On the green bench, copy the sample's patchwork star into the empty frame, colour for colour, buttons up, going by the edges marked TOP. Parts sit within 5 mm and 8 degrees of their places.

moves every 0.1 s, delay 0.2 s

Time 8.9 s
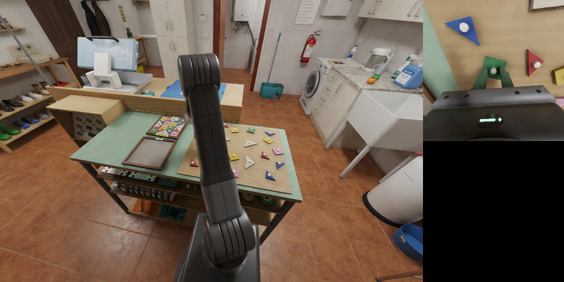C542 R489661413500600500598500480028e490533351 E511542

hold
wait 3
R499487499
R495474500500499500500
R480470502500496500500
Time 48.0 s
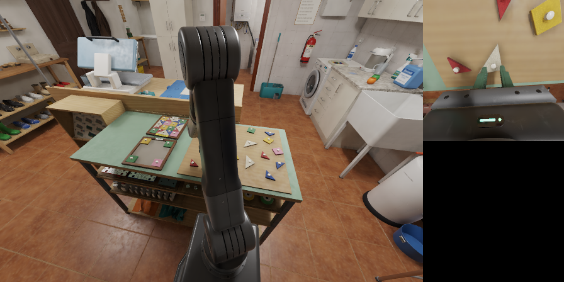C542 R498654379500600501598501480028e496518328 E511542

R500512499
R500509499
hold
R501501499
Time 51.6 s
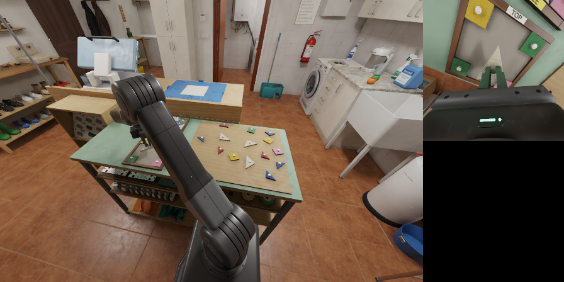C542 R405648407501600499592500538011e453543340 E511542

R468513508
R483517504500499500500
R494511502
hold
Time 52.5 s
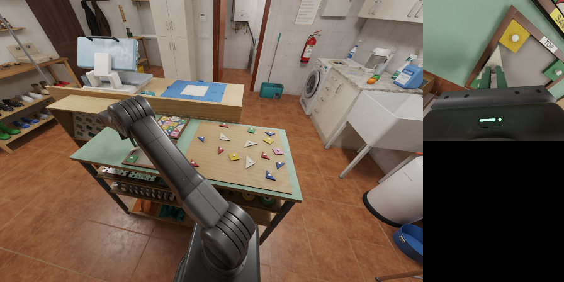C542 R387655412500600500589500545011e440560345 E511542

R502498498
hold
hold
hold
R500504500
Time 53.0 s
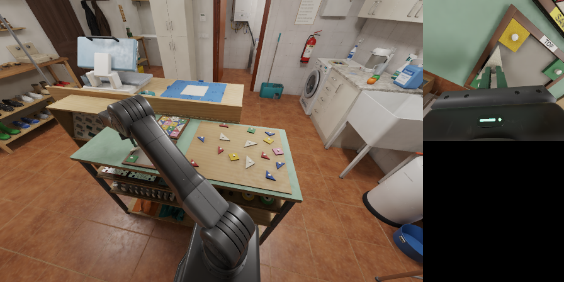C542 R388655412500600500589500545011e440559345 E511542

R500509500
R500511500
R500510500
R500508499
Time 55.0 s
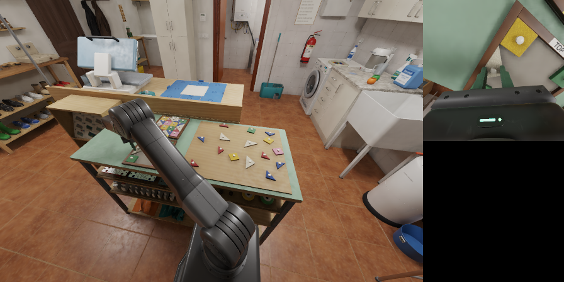C542 R387662412500600500589500545028e439563347 E511542

R520467503501501500500
R535471506500503500500
R546481508500505500500
R552492509500506499500
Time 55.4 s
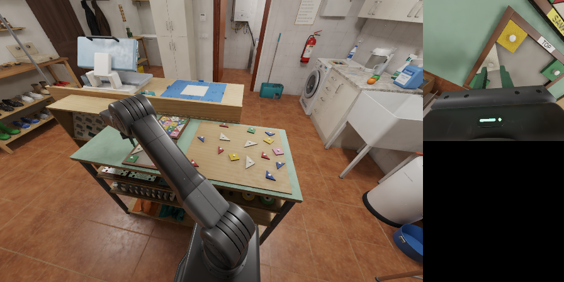C542 R390653413500600500589500545028e443557345 E511542

R554497510500506499500
R554499510500506500500
R554499510500506500500
R554499510500507500500
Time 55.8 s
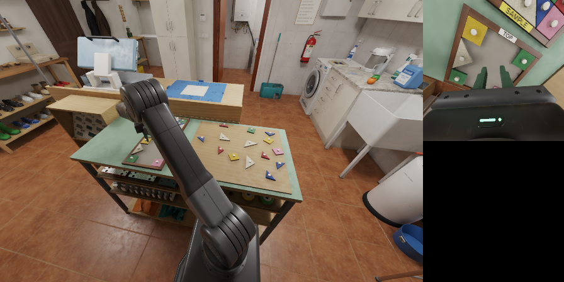C542 R412648418500600500593500537028e454547346 E511542

R554499510500507500500
R554499510500506499500
R554499510500506499500
R554498510500506500500
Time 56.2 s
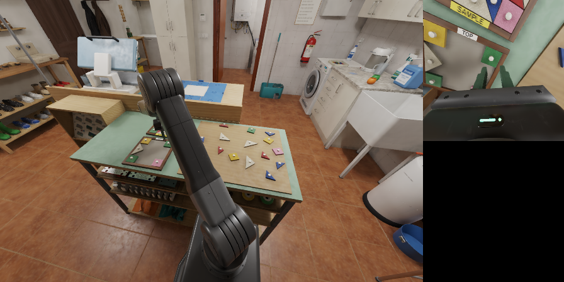C542 R435648422499600500596501527028e466541349 E511542

R554499509500506500500
R554499509500507500500
R554499510501506499500
R554499510501506499500
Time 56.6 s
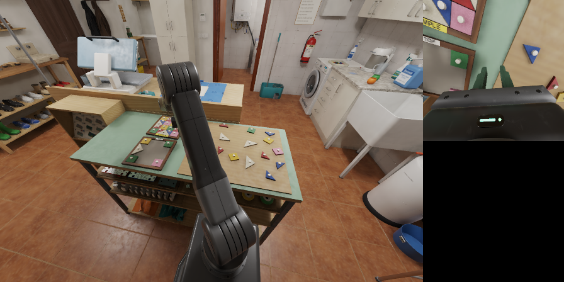C542 R459648427500600500598501519028e477538352 E511542

R554499510500506500500
R554499510500506500500
R554499510500507499500
R554499509500507499500
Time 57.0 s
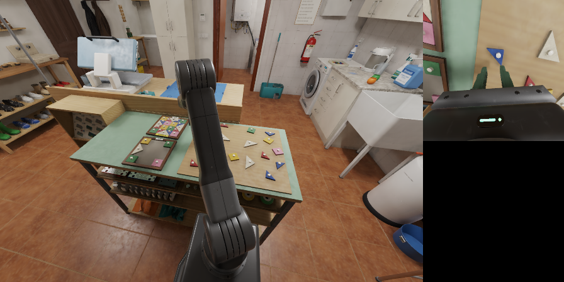C542 R486648432499600500600501508028e492537356 E511542

R553501509500505500500
R550503509500504500500
R538509507
R524514504
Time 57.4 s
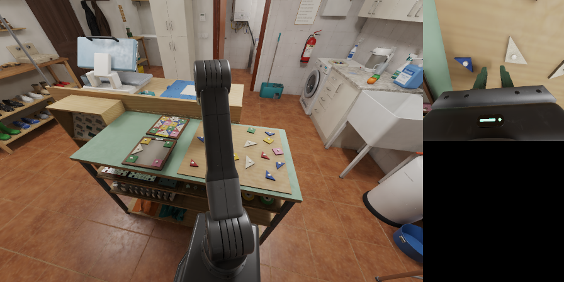C542 R509648437500600500600500499028e502539360 E511542

R511510502
hold
hold
hold
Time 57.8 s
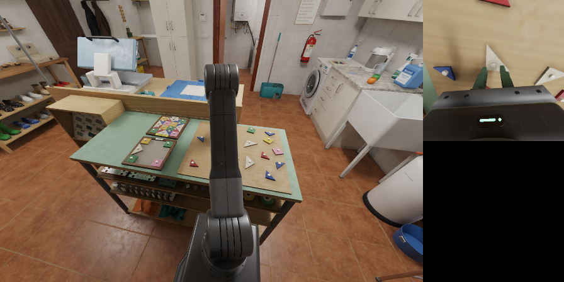C542 R518653439500600500600500498028e505542363 E511542

hold
hold
hold
R499499499
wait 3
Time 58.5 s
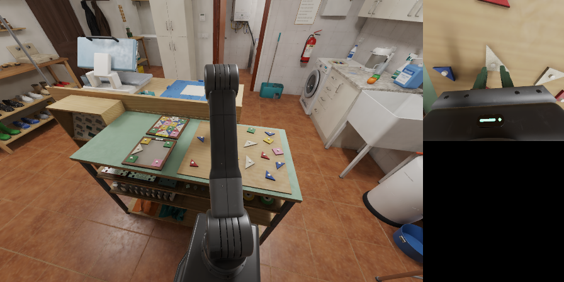C542 R517653439500600500600500498028e505542363 E511542

R501504498
R501508498
R500512498
R500513499
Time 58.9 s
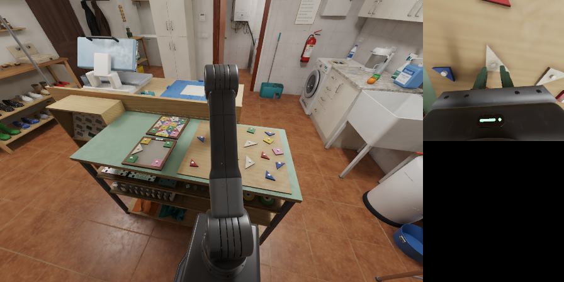C542 R518654439500600500600500498028e505542363 E511542

R500512499
R501509499
R501505499
hold
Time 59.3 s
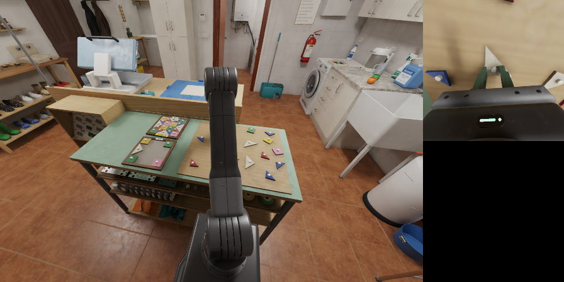C542 R518660438500600500600500498028e505544365 E511542

hold
hold
R500499499501500500471
hold
R500499498500500500500
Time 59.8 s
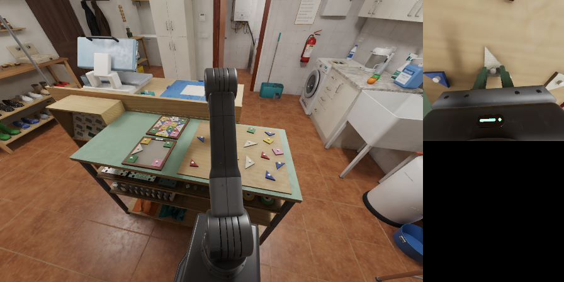C542 R518661438500600500600500498028e505545366 E511542

hold
hold
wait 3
R499487499
R495475499500499500500
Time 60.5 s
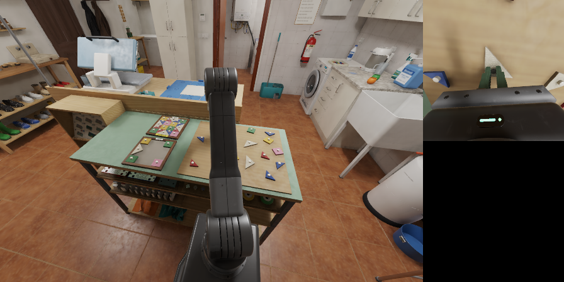C542 R518661438500600500600500498011e505545366 E511542

R480470497500496500500
R464473495500493500500
R453483495500491500500
R449494494500489500500
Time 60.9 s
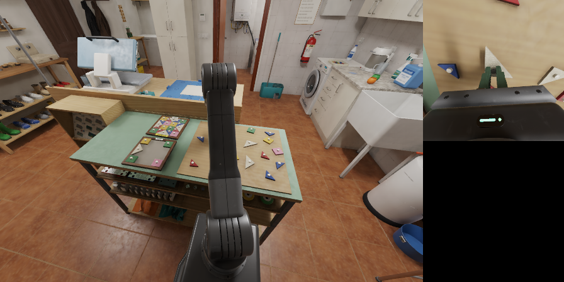C542 R511651438500600500600500502011e503541362 E511542

R447499494500488500500
R447499494500488501500
R447499494500488501500
R447499494500488500500
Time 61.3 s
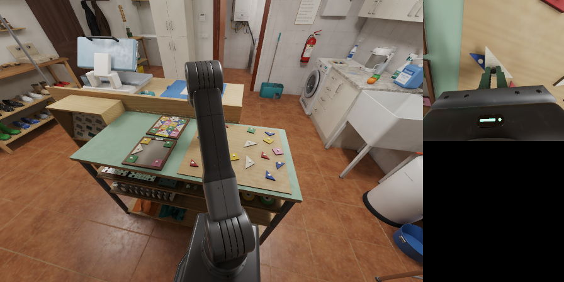C542 R489648436501600500598499519011e493538358 E511542

R447499494500488500500
R448499494500488501500
R448499494500488501500
R447499494500488500500
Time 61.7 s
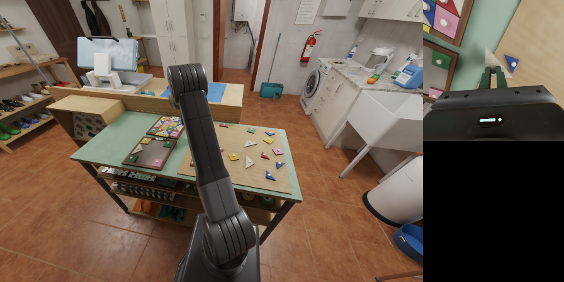C542 R465648434501600500593499536011e481540356 E511542

R447500493500488500500
R448499493500488501500
R448499493500488501500
R448500494500489501500
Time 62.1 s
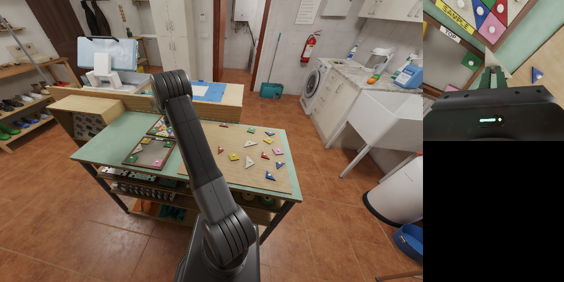C542 R439648431500600500584500555011e467545354 E511542

R448503494500490500500
R452506494500491500500
R466514496
R482518497500498501500
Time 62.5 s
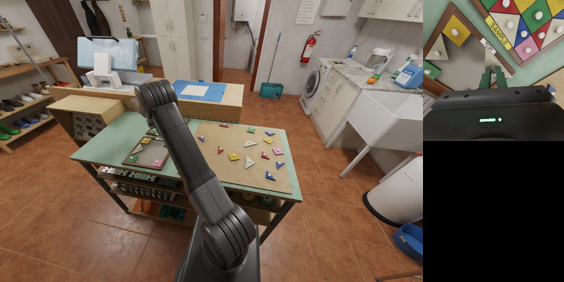C542 R416650429501600500574500567011e455553354 E511542

R494512498
R499503499
R501499499
hold
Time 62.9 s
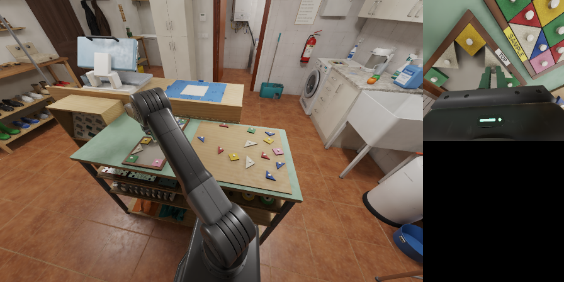C542 R411655428500600500573500569011e452557354 E511542

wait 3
R502498499
hold
R501499499
hold
hold
R500504499
R500509499
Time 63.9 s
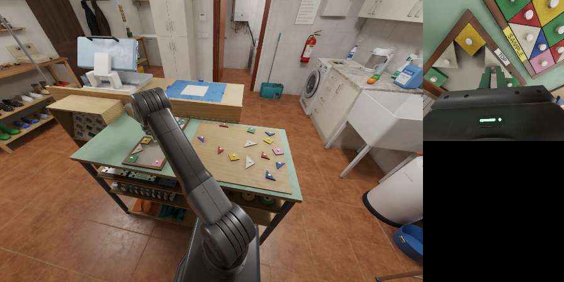C542 R411655428500600500573500569011e452557355 E511542

R500512499
R501510499
R501507500
R501504501
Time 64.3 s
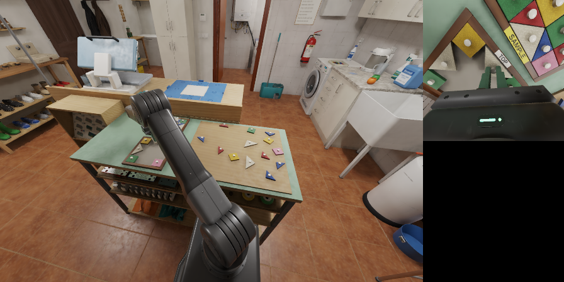C542 R411659428500600499573500569011e451559355 E511542

R501503500
R501502499501501500500
R501501499
hold
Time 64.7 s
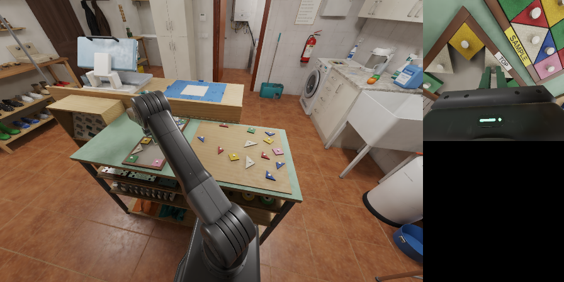C542 R411661429500600499573500569011e451561356 E511542

hold
R501499499
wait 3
R501499499500500500517
hold
hold
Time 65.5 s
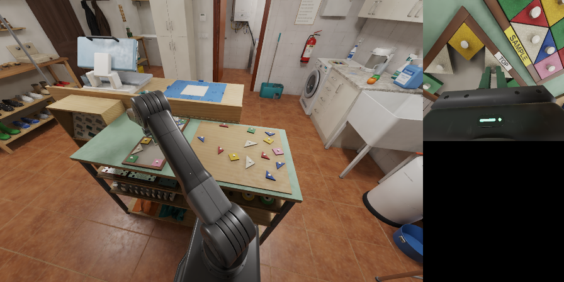C542 R411662429500600500573500568011e451560356 E511542

hold
hold
hold
R502487499
R506474499500501500500
